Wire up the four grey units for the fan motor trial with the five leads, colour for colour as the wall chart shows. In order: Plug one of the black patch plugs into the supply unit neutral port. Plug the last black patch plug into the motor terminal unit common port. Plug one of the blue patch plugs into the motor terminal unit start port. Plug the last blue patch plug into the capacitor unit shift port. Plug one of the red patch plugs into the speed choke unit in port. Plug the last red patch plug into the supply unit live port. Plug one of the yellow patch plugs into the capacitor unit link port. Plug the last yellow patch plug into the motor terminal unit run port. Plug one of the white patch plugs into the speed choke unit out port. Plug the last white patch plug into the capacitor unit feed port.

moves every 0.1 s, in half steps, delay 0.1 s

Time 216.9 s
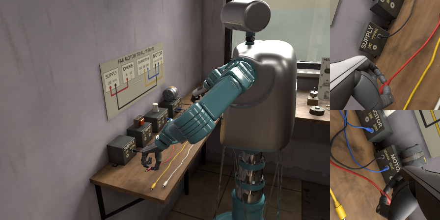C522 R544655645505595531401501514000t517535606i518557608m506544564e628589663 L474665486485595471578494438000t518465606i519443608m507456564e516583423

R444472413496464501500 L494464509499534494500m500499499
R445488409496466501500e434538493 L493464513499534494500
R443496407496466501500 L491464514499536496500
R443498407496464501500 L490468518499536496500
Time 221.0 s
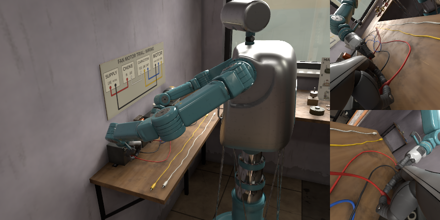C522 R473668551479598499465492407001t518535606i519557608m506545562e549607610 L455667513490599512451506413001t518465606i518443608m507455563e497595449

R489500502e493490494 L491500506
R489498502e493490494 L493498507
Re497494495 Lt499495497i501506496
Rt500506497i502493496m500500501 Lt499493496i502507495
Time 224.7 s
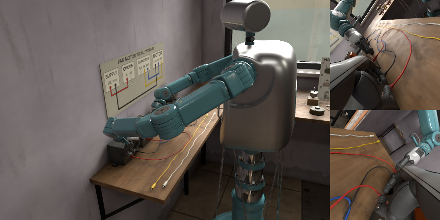C522 R478658556478598500465492407004t520534606i518560608m506545564e549599623 L454660512488599510457504410004t519467606i519440608m507455563e498591445

R590476559m500498507 L524476480496470501500t499502500m500502508
R586488569500502498500m500500506 L525478479495468503500m500500506
R579496573500510498500m500500505 L525484477495466503500m499499505
R569502573502520498500t499499500m500500502 L526486475495466503500
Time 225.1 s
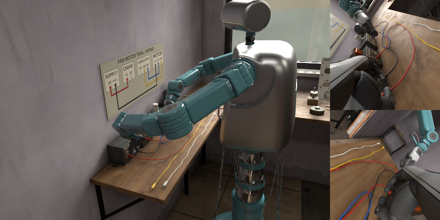C522 R496655569478598500462492408006t518532606i518563608m506543572e562596642 L459656508484599503479500402006t518469606i518437608m507457572e504585434

R558504567504530499500m500500502 L522488472497468504500m500500503
R552504557504536499500 L520490469497468504500
R547504552504540499500 L521494468496468501500m500500501
R547504552504540499500 L519494467496466501500
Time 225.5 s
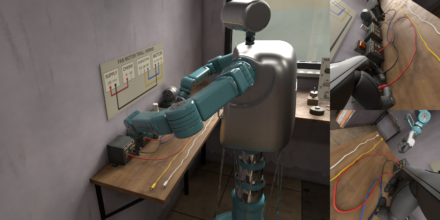C522 R508656582480598508441495419007t518531606i518563608m506543574e577598652 L463654501482598496502497400007t518469606i518437608m506457574e511580426

R546504554504540499500 L519496469495466503500
R544504554504540499500 L519498467495468503500
R545504552504538499500 L517498467495468503500
R547504552504538499500 L515498466495466503500
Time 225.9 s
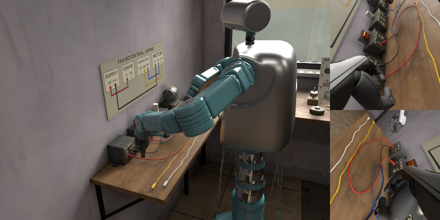C522 R517656594484597516421497439007t518531606i518563608m506543574e590601656 L467653494481598489526494404007t518469606i518437608m506457574e517576421

R546504554506540499500e550500514 L515500466495466503500
R546504554506540499500 L515500466495466503500
R544504554504538499500 L515502466496466501500
R544504554504538499500 L515506466496466501500
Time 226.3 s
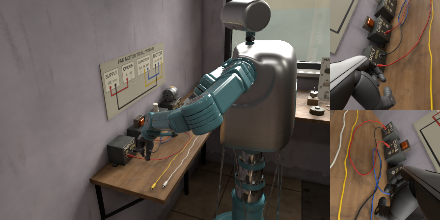C522 R528657605490597523407499464007t518531606i518563608m506543574e601601659 L470653486483597481549492413007t518469606i518437608m506457574e522573417

R544504554506540499500 L515508466495468503500
R546504554506540499500 L515512466495468503500
R546506554504538499500 L513514468495466503500
R545508552504538499500 L514518470495466503500
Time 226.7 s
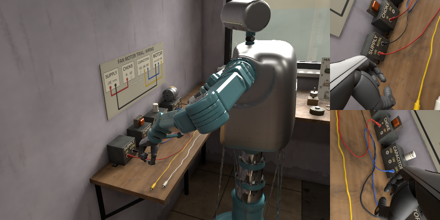C522 R538658617498596528400500492007t518531606i518563608m506543574e611600660 L473655479487596474568490427007t518469606i518437608m506457574e524572416

R545512552506538499500 L514520472495468503500
R545516552506538499500 L511524474495468503500
R545522552504540499500e524492503 L511526478495466503500
R545526550504540499500 L510528480495468503500
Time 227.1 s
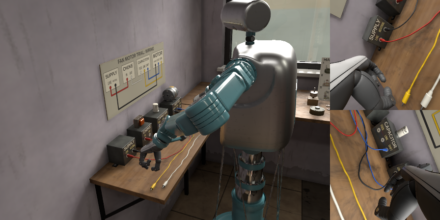C522 R547661628507595531402500520007t518531606i518563608m506543574e617599661 L476660473491595469584490446007t518469606i518437608m506457574e523574416

R542528545504536499500 L510530482495472503500
R539528541504530499500 L508530483496478501500
R531522531504520499500 L507526487498486502500
R522516523 L506520491
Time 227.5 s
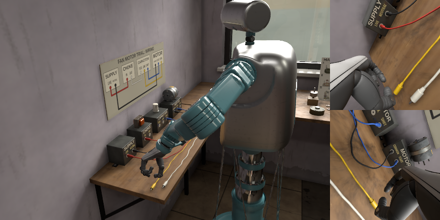C522 R556666636514594531409500541007t518531606i518563608m506543574e622598660 L478666470495594465591490460007t518469606i518437608m506457574e521577418

R512510513500502500500
L502504498
hold
hold
hold
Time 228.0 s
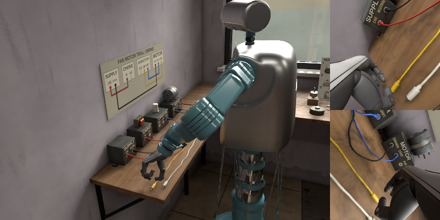C522 R557668638514594531409500542007t518531606i518563608m506543574e623598661 L478667469495594465591490461007t518469606i518437608m506457574e521578418

R498508498 L500508500500496500500
R497516495 L500520502498494500500
R497528495 L500532502498492498500
R498534498 L500536502500492498500e480518516
R500530498 L500532500500494500500
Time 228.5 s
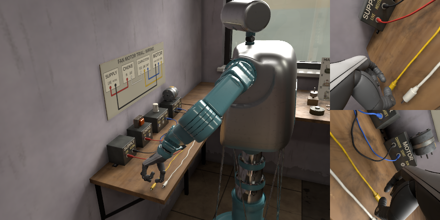C522 R557672637514594531409500541007t518531606i518563608m506543574e622601659 L479672469498593464593489465007t518469606i518437608m506457574e518581421

R500522498 L500520500
R500512500 L502512498
hold
hold
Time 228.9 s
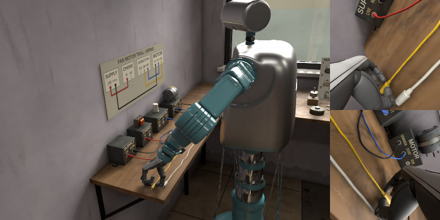C522 R557676637514594531409500542007t518531606i518563608m506543574e622602659 L478675469497593464594490467006t518469606i518438607m506457574e517583422

Ri500499500
Rt500502501i500497500 Lt499497500i500502501
Rt500505500i501495500 Lt499495500i500504501
R500500500500500498500i501495500
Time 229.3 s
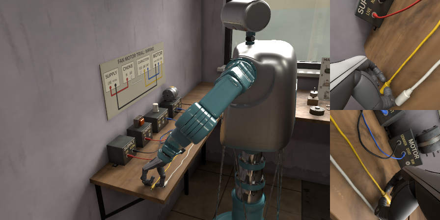C522 R557676637514594531409500542006t518532606i518562608m506543574e622602659 L478675469497593464594490467005t518468606i518438607m506457574e517583422

Ri501495500 Lt500497500i500505500
Rt500501500i500497500 Li500505500
Rt500502498i500496498m500500499 Lt500503500i500501500
Rt501507495i502491495m500500497 Lt501498498i501504498m500500498
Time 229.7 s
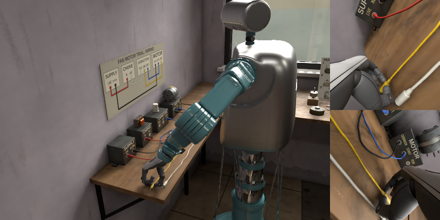C522 R557676637515594531409500542001t518535607i518558608m506543574e621602659 L478675469497593465594490467001t517465607i518441608m506457574e517583422

Rt502512493i503487493 Lt501492495i501508495m500500497
Rt501508496i502491495m500500497 L504504499t501489494i502511494m500500497
R498492500500498500500t501505498i501494497m500500497 L503494505500502498500m500500497
R498482502500494500500t500505498m500500497 L504482511500506498500t501489494i502512494m500500497
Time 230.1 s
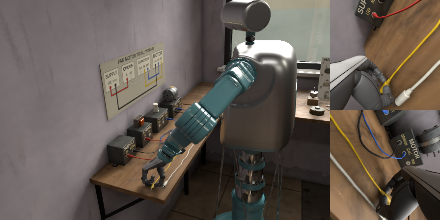C522 R557676637515594531409501541000t518535605i519556607m506543571e622602659 L478675469497593464594490467001t518465606i518442607m506457571e517582422

R495472503498486502500m500500497 L503458525500514500500t501490495i502510495m500500497
R497468504498480502500m500500497 L507438538502522498500t500494497i501507497m500500497
R497462504496472499500 L510424551505530497500t500495497i501505497m500500497
R495460503496466499500m500500497 L512420564505536497500m500500497
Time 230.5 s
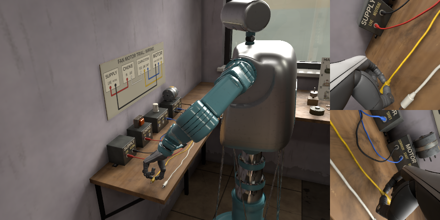C522 R556670637511594532405501531000t518535606i519557608m506544567e625595661 L480666475494594466589489456001t518465606i518442608m506457568e519578420

R493458505496464499500 L513428576504538499500i501505497m500500497
R493460507496464499500 L517442585504538499500m500500497
R490460508496464499500m500501498 L519462596505538497500m500499498
R488460510496466501500 L520478602505538497500
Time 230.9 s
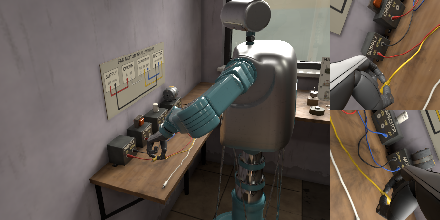C522 R554661638503595531400502505000t518535606i519557608m506544564e632584663 L483652492487595472573490433001t518465606i518442607m506456564e515579422

R485462511496466501500 L522492604505536497500m500499499e443528552
R483466515496464499500 L522498604507536497500
R478472518496464499500 L522500604506538499500
R474476519496464499500t501507497i501493496 L524500603506538499500
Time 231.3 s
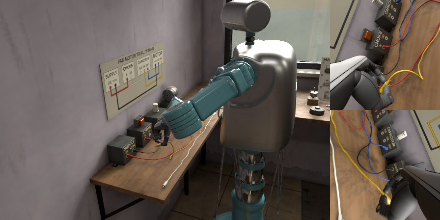C522 R551654641496596528402502480001t518535606i519557608m506545563e636576663 L487650514482596479553492415001t518465606i518442608m506455563e504585434

R469482520496464499500t501508497i501492496 L524500605505538497500
R467488524496464499500t501509496i502491495 L522500604505538497500
R467498524496464501500t501511495i502490494 L522500604507538497500e459514580
R467504524496464501500t501512494i502488493 L522500602507538497500
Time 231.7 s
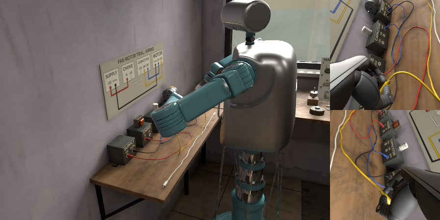C522 R544650645489597524411501455000t518535606i520557608m506545563e634577663 L492650536479597488527494404001t518465606i518442608m506455563e495590450

R467510522496464499500 L522500602504538499500i501506497
R467516520496464499500 L520500604504538499500t501493497i502507496
R469520520498464500500 L520502604507538497500t500495498i501505497
R470524518498464502500 L520504604507538497500t500494497i501506496
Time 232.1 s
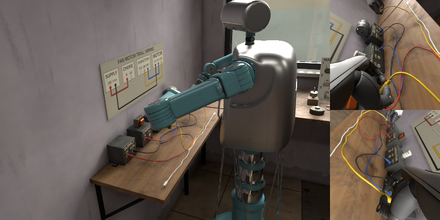C522 R537653650484597517425499434000t517536606i521556608m506545563e626582664 L497650559478598497499497400001t518465606i519442608m506455563e489592469

R472526517496464501500e451526502 L516514601507538497500t501493497i501508496e488498591
R474530515496464499500 L510524600507536497500t501491496i501509495e495500593
R474530515498464500500 L501538596507536497500t501490495i502510494e504504593
R477532514498464500500t503510495i500489493 L496550591504538499500t501489494i502511493
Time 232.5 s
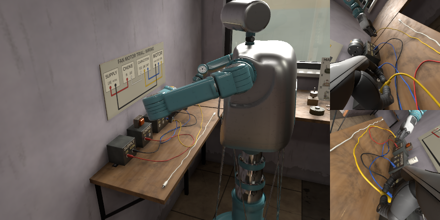C522 R531658653481598510444497417000t517536606i521556608m506545563e616588665 L500654580481598506473501404001t517465606i518442608m506455563e488592488

R479532512498468500500t503511494i500488492 L490554578504532499500t502488494
R482530511498474500500 L491552564506526499500t502487494i503513493
R486526509498484500500t502510495i499489493 L491540543504516499500
R489522506t501506497i500493496m500501499 L495526525502508500500
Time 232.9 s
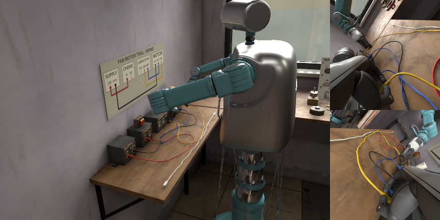C522 R527665656479598503463495407000t518536606i519556608m506545563e606594663 L499665596485598513453504412001t518465606i518443608m506455563e493597503

R493512503t501504498i501495497 L498512512
R498504500502500500500 Lt501489494i502511493
R500500500 Lt501493496i502507496
Rt500505498 Lt500494497i501506496
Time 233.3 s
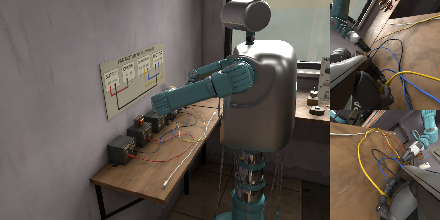C522 R526667656479598503464496407001t519535606i519556608m506546562e604595662 L498667599485598514451505413001t518465607i518443608m506455563e494598505

hold
R497500504498500498500 L496500499501500504500
R494502509497500495500 L490498500506500511500
R492502511497500493500 L485496501505500513500
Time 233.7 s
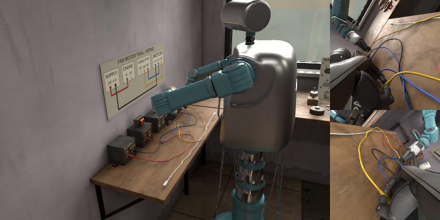C522 R525667657480598503464495407001t518535606i519556608m506546562e603595662 L498667599482597515451504413001t517465607i518443608m506455563e493598504

R491500506 L487498503
R491500504 L489500504502500502500
R491500504 L491500504
R489500502 L493500507
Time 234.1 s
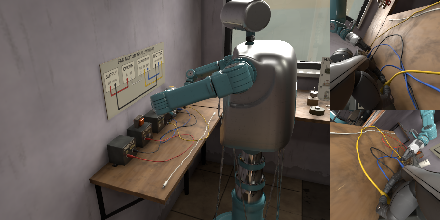C522 R524668658482598502464495407001t518535606i519556608m506546562e600596661 L495667599478596517451504413001t517465607i518443608m506455563e493597504

R489500502 L493500507
R491500502 L493500507
Rt500507497i500493496 Lt500493496i501507496
Rt501508496i501492495m500500501 Lt500491495i502508495
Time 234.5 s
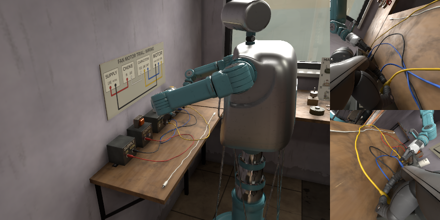C522 R522667658483598502464495407001t519535606i519556608m506546562e598596661 L494667600478596517451504413001t518465607i518443608m506455563e494598505

Rt500509496i501491495 Lt500490495i502509495
Rt501511495i502490494 Lt500489494i502510494
Rt501514492i503486491 Lt501485491i503514491
R493500505t502522486i505480485m500499501 L491500502t502477485i504520485m500500501
